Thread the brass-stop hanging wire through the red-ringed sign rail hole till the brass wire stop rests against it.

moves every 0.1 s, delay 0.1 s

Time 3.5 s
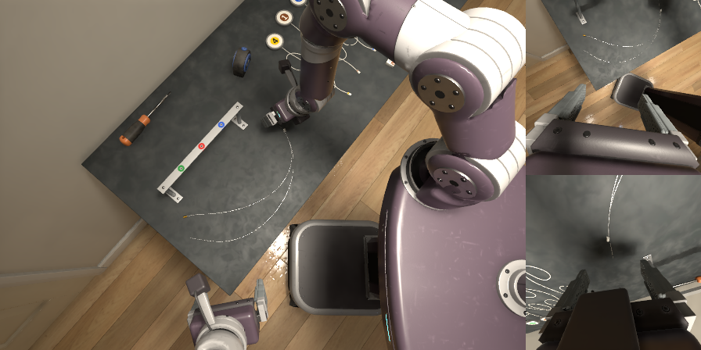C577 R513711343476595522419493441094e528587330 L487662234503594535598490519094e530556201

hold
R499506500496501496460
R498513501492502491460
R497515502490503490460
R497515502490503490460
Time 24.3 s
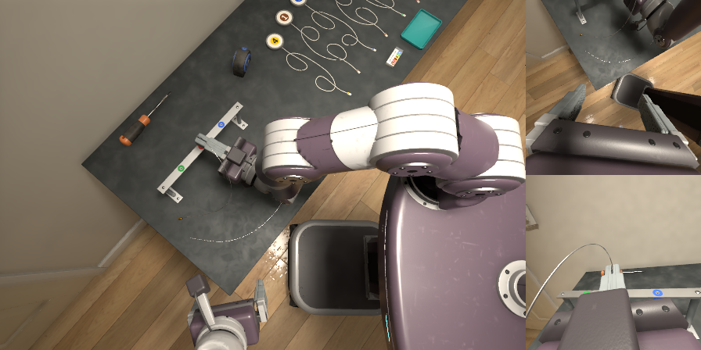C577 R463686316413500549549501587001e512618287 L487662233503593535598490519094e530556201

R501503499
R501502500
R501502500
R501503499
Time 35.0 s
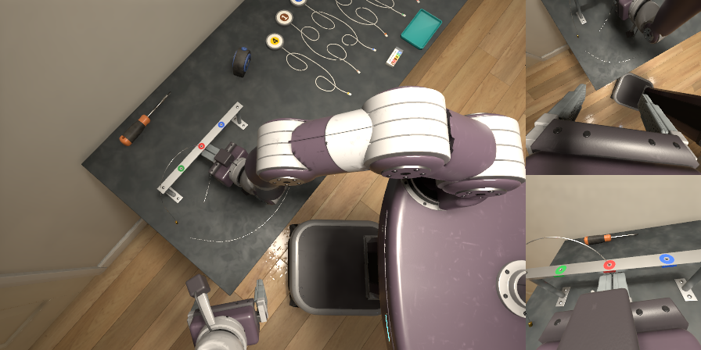C577 R461709317424538552557500582006e510618286 L487662233503593535598490519094e530556201

hold
hold
hold
hold
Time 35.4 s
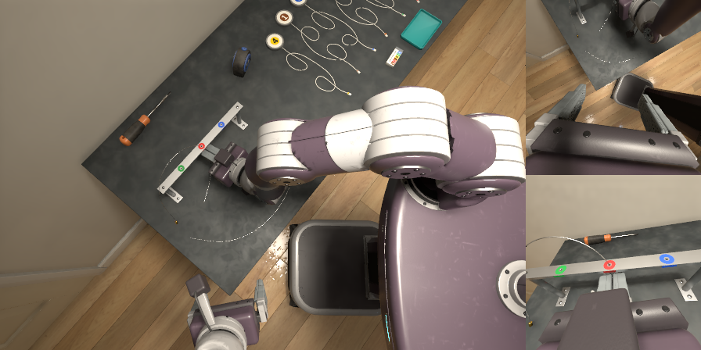C577 R461709317424538552557500582006e510618286 L487662233503593535598490519094e530556201

hold
hold
hold
R501499499500500500497
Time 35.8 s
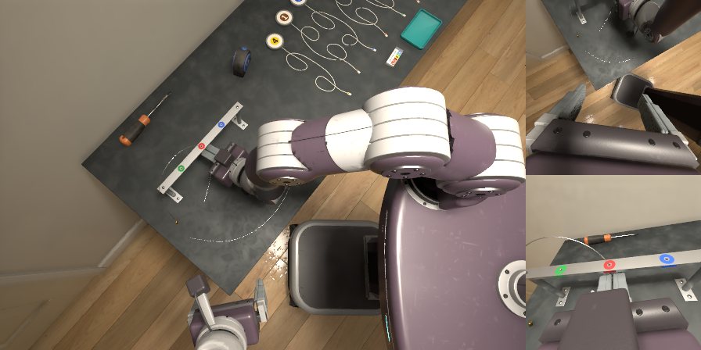C577 R461709317424538552557500582006e510618286 L487662233503593535598490519094e530556201

hold
hold
R503504499498499496500
R507511498495497491500
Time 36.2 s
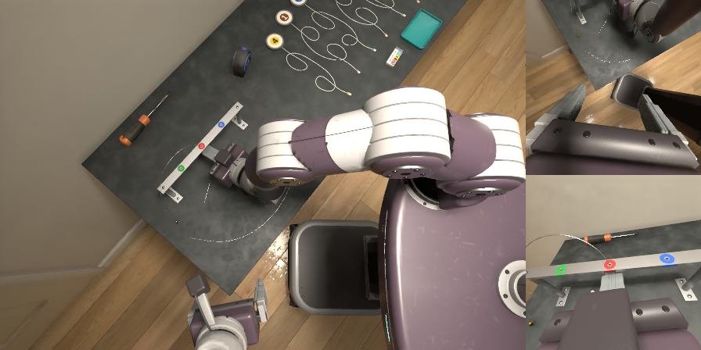C577 R461709317424538552556500583000e510618286 L487662233503593535598490519094e530556201

R513515497492495487500
R517515495491495486500
R522514494492495486500
R525513494492495486500
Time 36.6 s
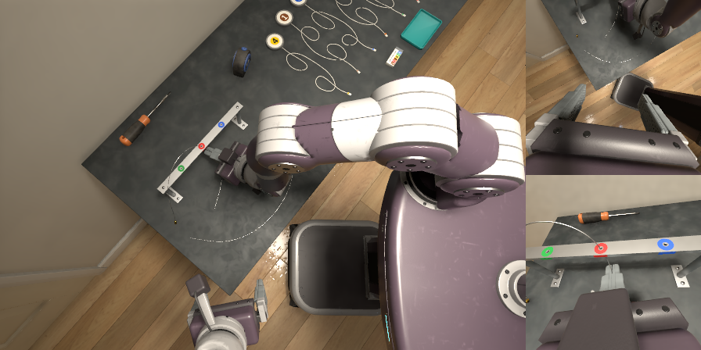C577 R467715316430558542551499586000e510614290 L487662234503593535598490519094e530556201

R528511494492495486500
R530509493492495487500
R532508493492496487500
R532506494493496487500
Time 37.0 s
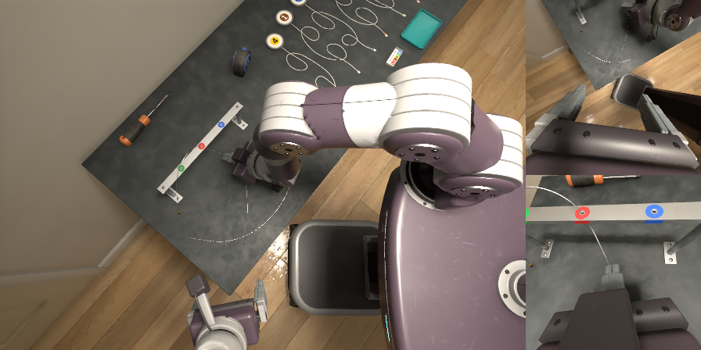C577 R479720313441575529544499590000e512608295 L487662233503593535598490519094e530556201

R533505493493496488500
R533504493493496489500
R533502493494496490500
R532501493495497490500
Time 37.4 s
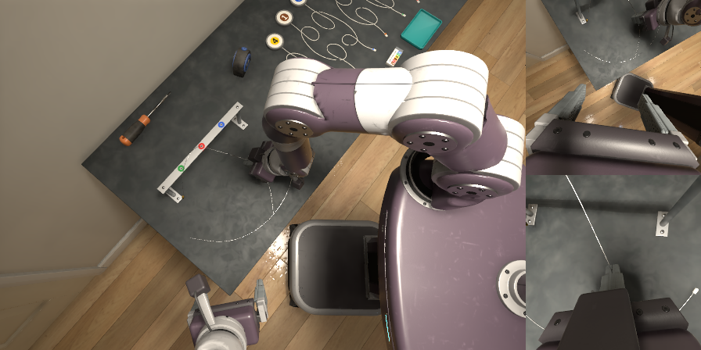C577 R494723310454587518538501592000e514604301 L487662233503593535598490519094e530556201

R524500495496498493500
R511500498
hold
hold
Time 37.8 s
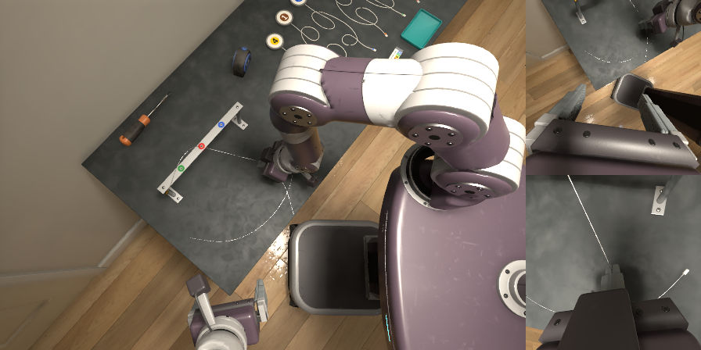C577 R502723309461591513536502593000e515601304 L487662234503593535598490519094e530556201

hold
hold
hold
R501499499500500500520
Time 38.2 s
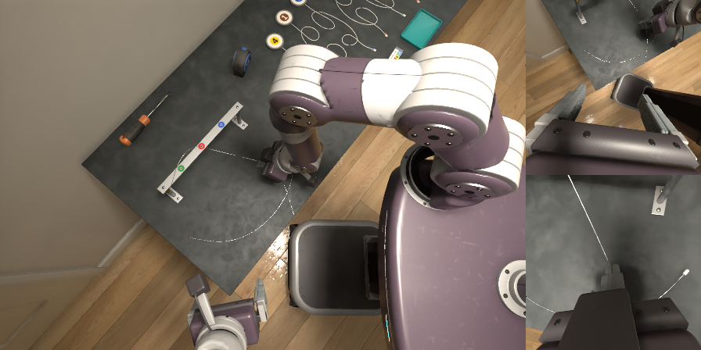C577 R502723309461591513536502593000e515602304 L487662234503594535598490519094e530556201

hold
hold
hold
R498498501500500501522
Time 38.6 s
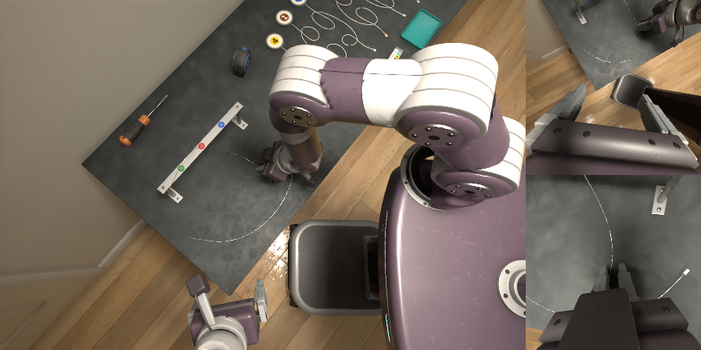C577 R502723309461591513536502593020e515602304 L487662234503594535598490519094e530556201

R482494504503502506500
R465490507507504511515
R459489507508505513500
R460490507508505514513
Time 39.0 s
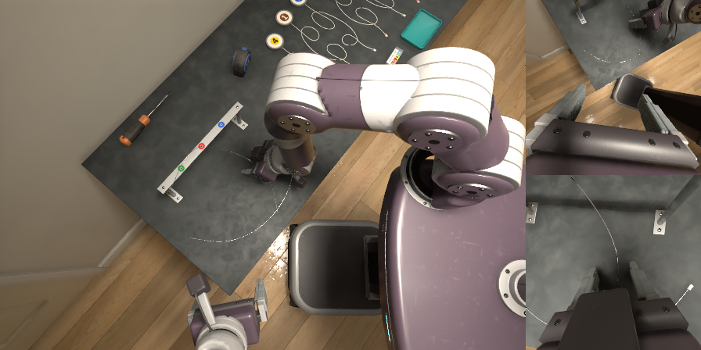C577 R491721311452585520539500592057e514602301 L487662234502594535598490519094e530556201

R462490507509505515500
R464490507509505516506
R469490507509505515500
R473488506509505515500
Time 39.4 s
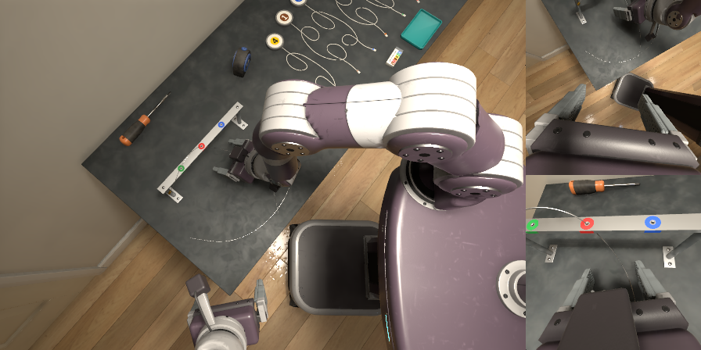C577 R474717314437570534546499589076e512607295 L487662233502594535598490519094e530556201

R477486505509505516500
R481485505509505516500
R483484504509506515500
R485485503509505514500
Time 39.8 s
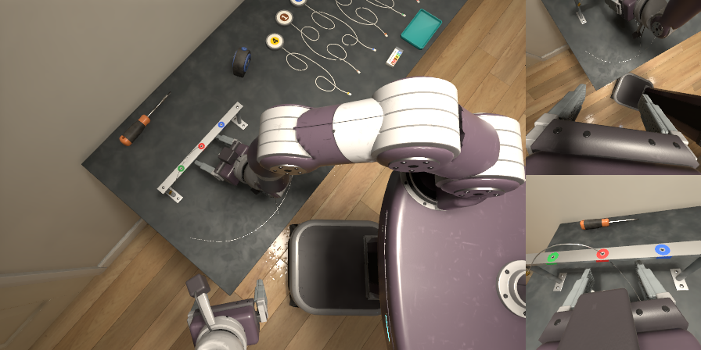C577 R464712317426549547553499585076e511613289 L487662233502594535598490519094e530556201

R492491502506503509500
hold
R501498500
R501498500500500500460
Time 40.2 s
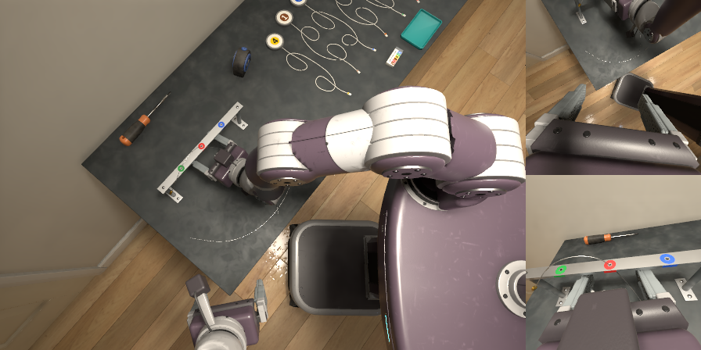C577 R461709317424538553557500582076e510618286 L487662233503593535598490519094e530556201

R501499500500500500460
R501499500500500501460
R501499500500500501473
hold
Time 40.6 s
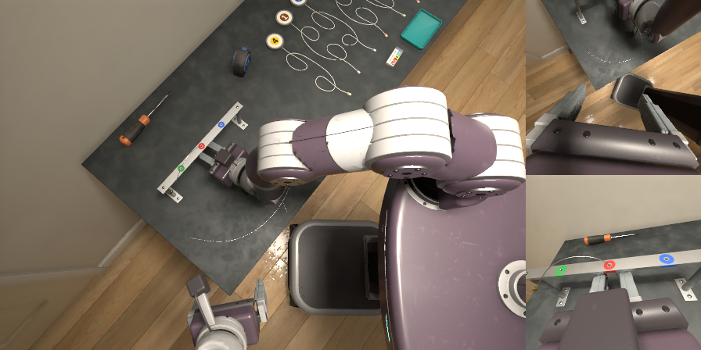C577 R461708317424537553557500582010e510618286 L487662233503593535598490519094e530556201

hold
R500499499
hold
hold
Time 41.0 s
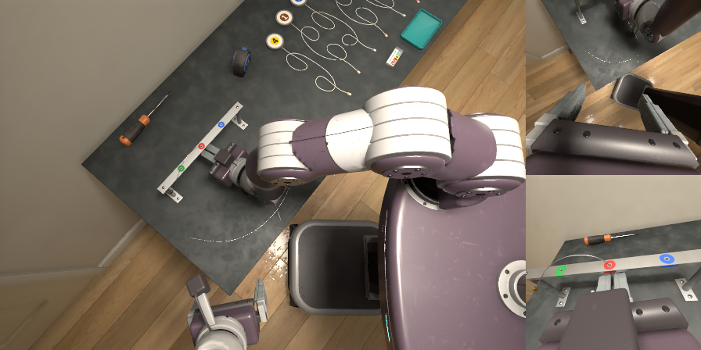C577 R461709317424537553557500582008e510618286 L487662233502593535598490519094e530556201

hold
hold
hold
hold
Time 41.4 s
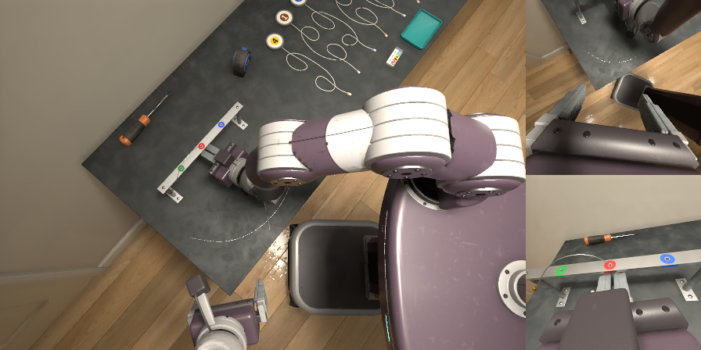C577 R461709317424537553557500582008e510618286 L487662233503593535598490519094e530556201

hold
hold
hold
hold
